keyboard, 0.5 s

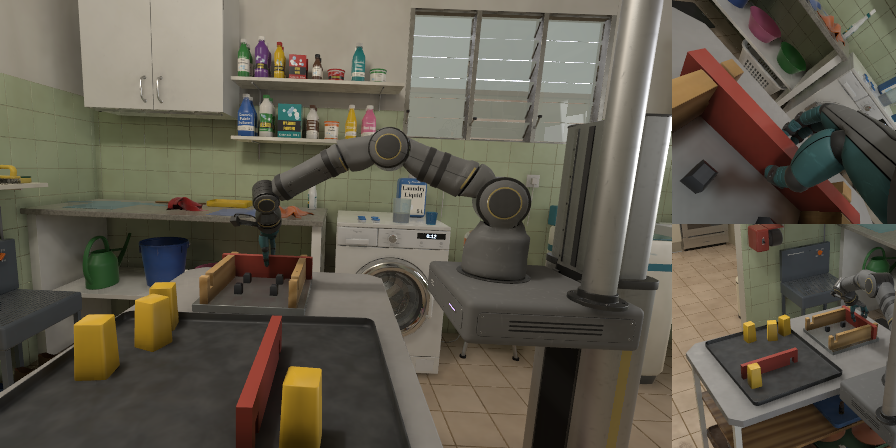R -181 261 985, 0 100 -1, -1 1 100, 32, tips 10 23 104, 19 68 105, 3 68 104. Base. Camera 325, 1 15 99, 100 -4 0

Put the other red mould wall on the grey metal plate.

> r23 z2 index -1 -1 1 middle 1 0 1
